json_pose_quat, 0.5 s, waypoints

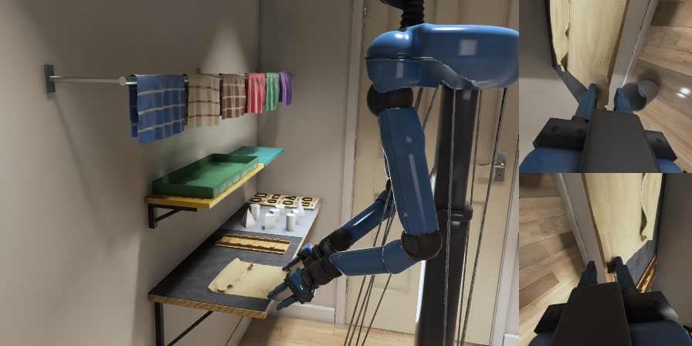R 373 -90 755, 77 -1 -63, 63 -1 77, 36. L 377 125 755, 77 -1 -64, -63 2 -77, 36. Base. Camera 106 1441 1468, 24 -95 -22, -97 -25 2
{"right": {"position": [0.373, -0.090, 0.755], "rotation": [0.305, 0.644, 0.634, 0.299], "gripper": 0.036}, "left": {"position": [0.377, 0.125, 0.755], "rotation": [0.301, -0.633, 0.646, -0.303], "gripper": 0.036}, "base": [0.000, 0.000, 0.000]}

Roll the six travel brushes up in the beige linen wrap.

{"right": {"position": [0.375, -0.092, 0.761], "rotation": [0.303, 0.648, 0.634, 0.293], "gripper": 0.016}, "left": {"position": [0.379, 0.127, 0.761], "rotation": [0.297, -0.634, 0.648, -0.299], "gripper": 0.015}}
